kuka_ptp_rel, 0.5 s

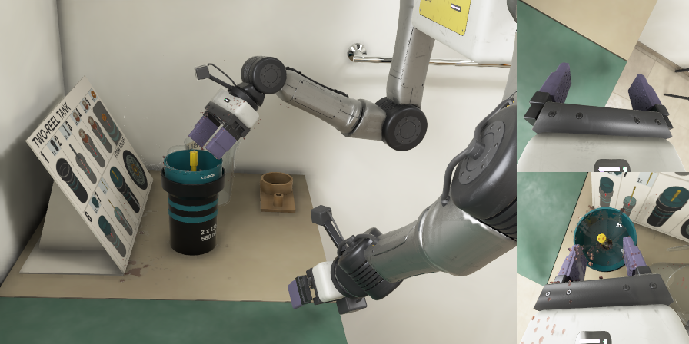R joints -2 -1 -11 118 11 -73 -16, 467 -110 217, 63 33 -71, 46 -89 0, 60. L joints 48 57 -116 111 -17 -9 56, 279 188 84, 20 -67 -71, -96 -28 0, 94. Torso joints 622. Base. Camera 475 973 637, -9 -91 -40, -100 8 4

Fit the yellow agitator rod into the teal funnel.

R: PTP_REL {A1 -6.94, A2 3.35, A3 2.58, A4 14.63, A5 -0.28, A6 -7.08, A7 1.71}
R: GRIP(94.0)
L: PTP_REL {A1 0.05, A2 0.01, A3 -0.02, A4 -0.02, A5 0.02, A6 0.04, A7 0.00}
